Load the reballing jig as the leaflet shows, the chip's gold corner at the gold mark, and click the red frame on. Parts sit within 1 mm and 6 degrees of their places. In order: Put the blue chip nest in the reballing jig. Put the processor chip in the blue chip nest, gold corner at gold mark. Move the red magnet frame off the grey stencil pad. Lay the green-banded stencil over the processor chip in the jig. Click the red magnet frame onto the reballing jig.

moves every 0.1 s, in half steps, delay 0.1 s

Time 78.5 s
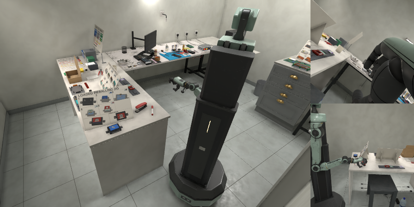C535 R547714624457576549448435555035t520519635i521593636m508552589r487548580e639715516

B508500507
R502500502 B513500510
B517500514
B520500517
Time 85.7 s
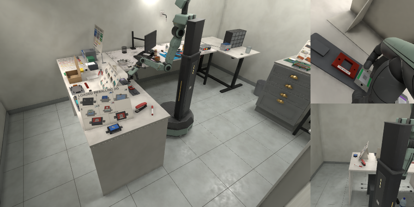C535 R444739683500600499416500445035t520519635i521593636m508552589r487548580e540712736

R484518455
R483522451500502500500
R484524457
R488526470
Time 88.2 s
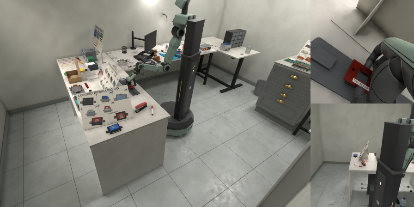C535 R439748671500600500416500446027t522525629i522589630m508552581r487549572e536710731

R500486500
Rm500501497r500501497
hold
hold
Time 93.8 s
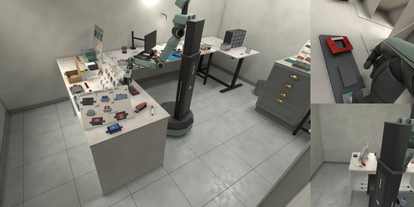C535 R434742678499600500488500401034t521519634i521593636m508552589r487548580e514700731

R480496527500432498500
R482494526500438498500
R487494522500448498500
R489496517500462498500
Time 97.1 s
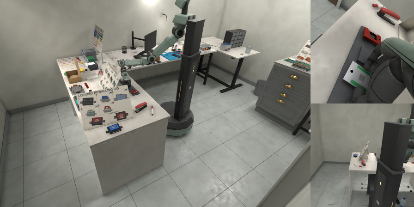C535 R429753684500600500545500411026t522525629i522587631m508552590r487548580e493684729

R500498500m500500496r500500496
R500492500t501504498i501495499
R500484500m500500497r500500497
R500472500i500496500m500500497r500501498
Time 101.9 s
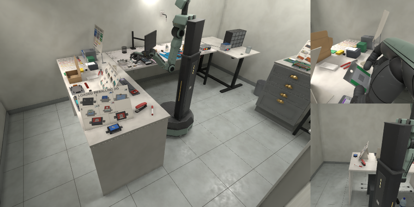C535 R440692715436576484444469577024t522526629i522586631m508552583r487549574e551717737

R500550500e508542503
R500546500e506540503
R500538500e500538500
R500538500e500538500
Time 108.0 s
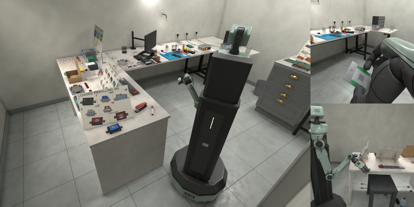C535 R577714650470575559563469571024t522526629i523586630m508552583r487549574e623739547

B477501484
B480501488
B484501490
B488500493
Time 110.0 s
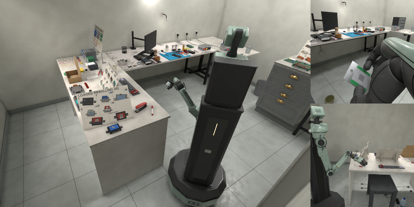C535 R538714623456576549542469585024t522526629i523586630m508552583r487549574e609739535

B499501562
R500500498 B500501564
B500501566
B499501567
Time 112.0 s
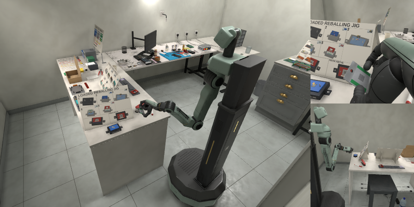C535 R478714513435576495459469586024t522526629i523585630m508552583r487549574e591739516

B499501523
B499501518
R500500502 B500501513
B500501507
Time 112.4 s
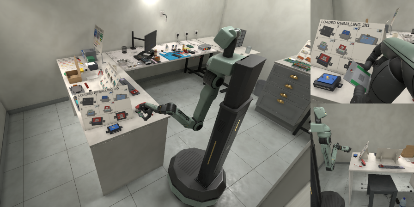C535 R478714504435576492453469583024t522526629i523585630m508552583r487549574e591739514

hold
hold
R486506498501500494500 B500500500
R470516498502502484500
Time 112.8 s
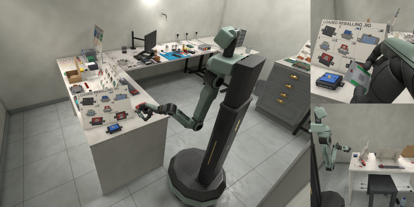C535 R477714504436577491453470583024t522526629i523585630m508552583r487549574e589739513

R454526497502502476500
R442532497502502470500
R436534497505504468500
R436534497505504468500
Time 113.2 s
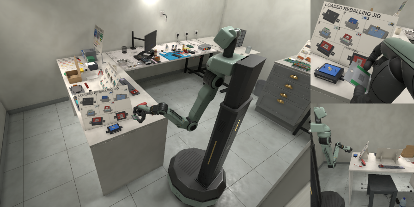C535 R466722503454589495449478583024t522526629i523585630m508552583r487549574e573734508

R436536495505502468500
R434536496505502466500
R436536497505504468500
R438534497504504470500
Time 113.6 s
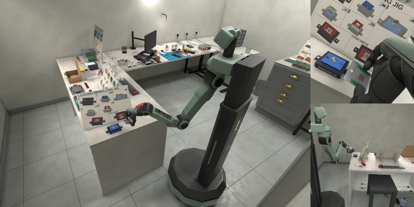C535 R452731502478598499447489584023t522526629i523585630m508552583r487549574e554724503

R442532495504502472500
R448528494504502474500
R460522496503502480500
R472516500502502488500
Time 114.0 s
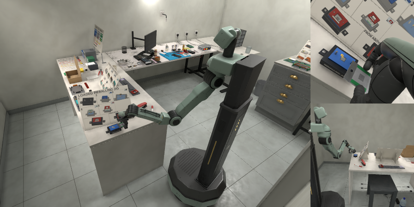C535 R441737502498600502447497585023t522526629i523585630m508552583r487549574e539712500

R486508500
R496502499500500500500
hold
hold
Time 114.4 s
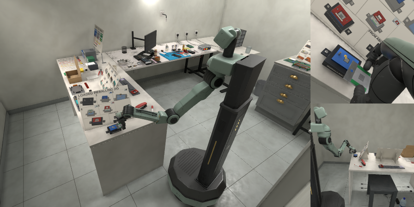C535 R440739502501600503448498585023t522526629i523585630m508552583r487549574e537710500

R479502507
R458506514500498500500
R441512518500498498500
R434518521
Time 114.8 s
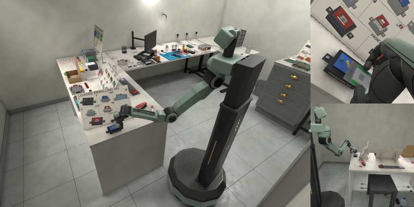C535 R431740504502600503447498585023t522526629i523584630m508552583r487549574e531704501

R451522517498498500500
R476526509
R493518503500500502500
hold
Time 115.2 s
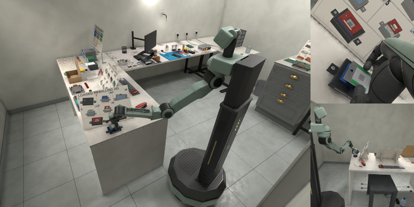C535 R424745506502600502447499584023t522526629i523584630m508552583r487549574e526698502

R500500500
hold
hold
R500502502
R499504504500500498500
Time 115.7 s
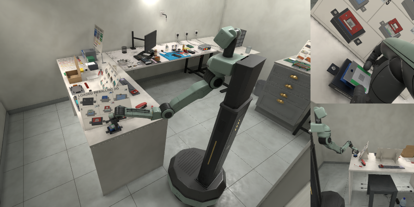C535 R424745507502600502447499585023t522526629i523584630m508552583r487549574e526698502

R499506504
R497506504
R500506502
R500504500
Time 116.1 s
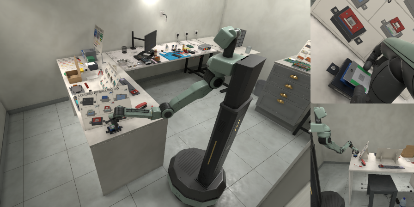C535 R424747507503600502447499585023t522526629i523584630m508552583r487549574e526698502

R500506500
R500508500
hold
hold
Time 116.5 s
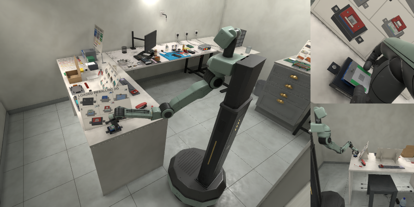C535 R424748507503600503447499585023t522526629i523584630m508552583r487549574e526698502

hold
R500504500
R500508500i500497500
Rt500500501i500499501m500500501r500500501
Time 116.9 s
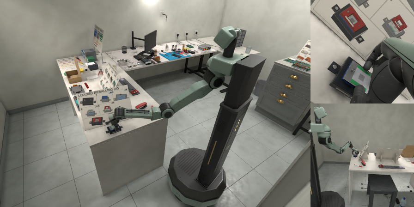C535 R424749507503600503447499585023t522526629i523584630m508552583r487549574e526698502

Rt498497503i499504503m500500504r500499504
Rt498495503i499507504m500500506r500499506
Rt498494503i498509504m500500505
Ri498509503
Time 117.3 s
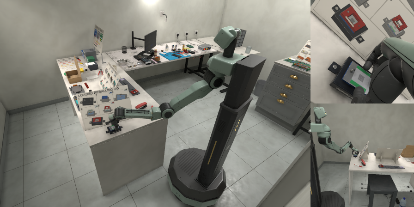C535 R424749507503600503447499584030t521522632i522590634m508552589r487548579e526698502

Rt500498501i499503501
hold
Ri500499500
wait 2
R500486500
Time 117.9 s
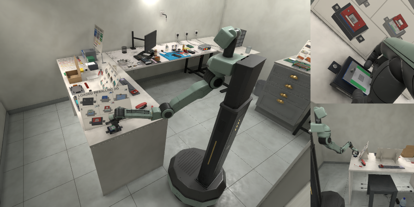C535 R424749507503600503447499585034t521520633i521593634m508552589r487548580e526698502

R500470500
R500456500
R500452500
R500460500
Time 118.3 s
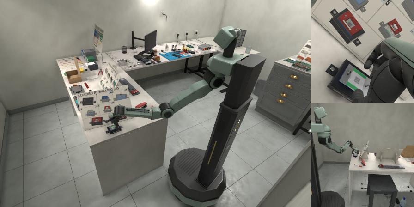C535 R424742507503600502447499585033t521520633i521592634m508552589r487548580e525697502

R500474500
R500488500
hold
hold
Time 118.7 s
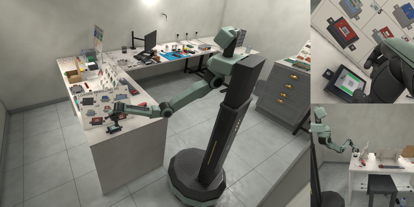C535 R424737507503600503447499585033t521520633i521592634m508552589r487548580e525696502

hold
Rt501498504i499504505
Rt502489512i498514513
Rt500478515i498525514
Rt498473510i500523508
Rt498479503i501512502
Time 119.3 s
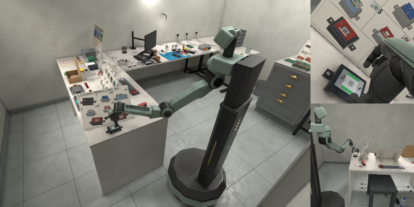C535 R424737507503600503447499585061t522503647i518615649m508552589r487548580e525696502

Rt499491499i501507499
Rt500496499
hold
hold
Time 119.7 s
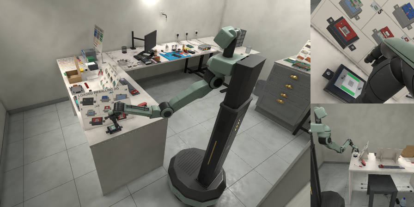C535 R424737507503600503447499585082t520487647i520623649m508552589r487548580e525696502

hold
R517494509499500506500t500502501i500498501
R534486515500498514500t500505501i500495501
R545484521501498518500t500508501i500491501
R549482523501498518500t500510501i500490500
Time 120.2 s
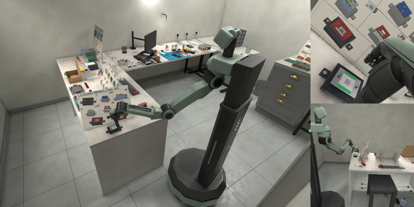C535 R428735509496600502446496584077t520489648i520619650m508552589r487548580e533707504

R549482523501498518500t500510501i500490500
R551482524501498520500i500490500
R557482527503496523500t500505499i500490500
R564478532502496525500t499503498i500490500
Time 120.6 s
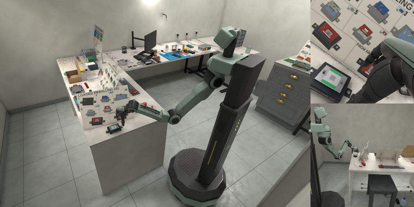C535 R439731515480598503446486583058t520502650i520606650m508552589r487548580e548721508

R569476537502498525500t499506499i500490500
R572474545504498527500t500508500i500495500
R577472554506498529500t500510500i500496500
R580470562508498527500t500511500
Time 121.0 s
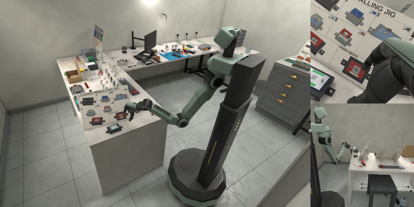C535 R454725524460591504448473581046t520509649i520595650m508552589r487548580e568733514

R579470568509498524500t500501500i500495500
R571472577509500520500t500499500i500499500
R565474582510500518500t500501500i500501500
R558476585510500512500t500502500i500500499
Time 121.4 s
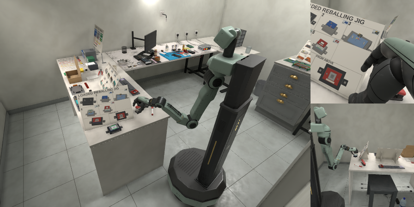C535 R471717542443582510453458578039t520514649i520593650m508552589r487548580e588739520

R551476590513502508500t500507499i500494499m500500498r500500498
R545478594514504504500t500502500i500501500m500500501r500500501
R537480594512506500500t500502500m500500501r500500501
R530482599513506496500r500500501
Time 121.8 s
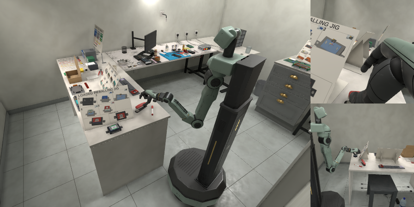C535 R481713560441579517455451574034t520518649i520591650m508552589r487548580e596740523

R523484602511506492500
R515488601510504489500
R509496602508504487500
R501502605506504487500
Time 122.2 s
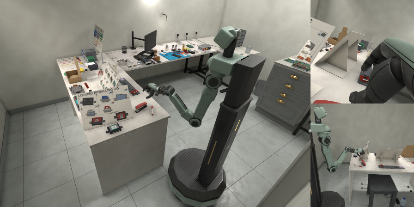C535 R485710586448582525453448572036t519518649i520594650m508552590r487548580e590739528

R494508606502502484500
R485514605499500482500
R475520603497500479500
R467528598495500477500
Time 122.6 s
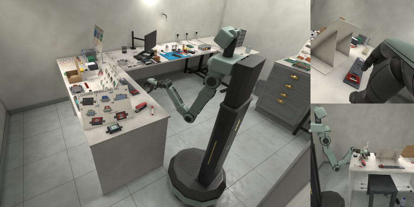C535 R483713610460588524446456572036t519518649i520594650m508552590r487548580e578734541

R460532593491500476500
R455536588489498478500
R452538580487496478500
R453536572487498478500
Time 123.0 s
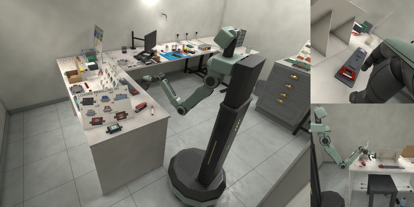C535 R475721628474595517439470574036t519518649i520594650m508552590r487548580e564724557

R456532562489498480500
R459532557490498482500
R462530551490498484500
R465528547492498487500
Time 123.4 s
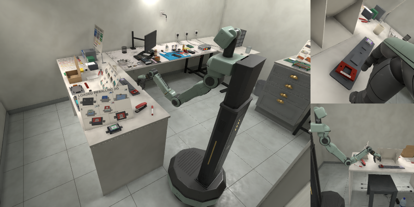C535 R467728642489599507434487574036t519518649i520594650m508552590r487548580e553712569

R465526545492498489500
R470522538494498489500
R477518531495498491500
R486510516497500495500
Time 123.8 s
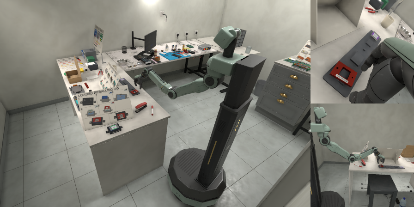C535 R460734652500600500432500573036t519518649i520594650m508552590r487548580e546699577

hold
hold
R496500497
hold
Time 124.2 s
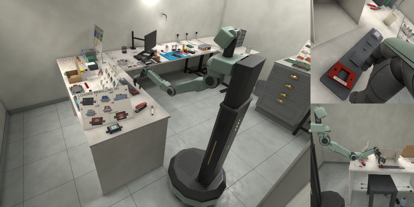C535 R460735652500600499432501573036t519518649i520594650m508552590r487548580e545698578

R498502500
R486510498
R470520496
R460528494502500500500
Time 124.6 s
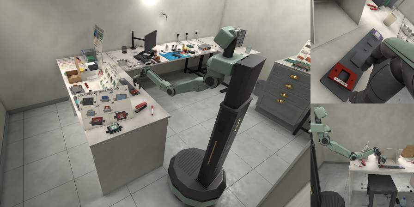C535 R457736652500600499432501574036t519518649i520594650m508552590r487548580e543696577

R462534494
R477532495
R492530499
R500530500
